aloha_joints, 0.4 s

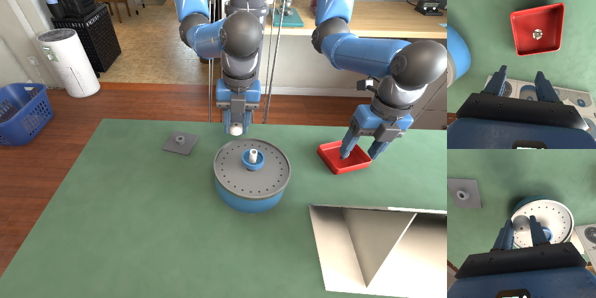R joints -25 17 98 0 -114 25, 483 -29 143, 0 0 -100, 1 100 0, 35. L joints 7 17 93 0 -110 -8, 529 273 119, 0 0 -100, 1 100 0, 60. Torso joints 764. Base. Camera 915 -42 524, -68 -3 -73, -5 100 1
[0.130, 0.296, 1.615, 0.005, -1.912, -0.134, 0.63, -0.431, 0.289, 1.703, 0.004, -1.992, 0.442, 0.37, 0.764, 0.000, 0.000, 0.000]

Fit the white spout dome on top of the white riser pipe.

[0.129, 0.296, 1.616, 0.005, -1.913, -0.133, 0.63, -0.449, 0.480, 1.447, 0.004, -1.926, 0.450, 0.01, 0.764, 0.000, 0.000, 0.000]
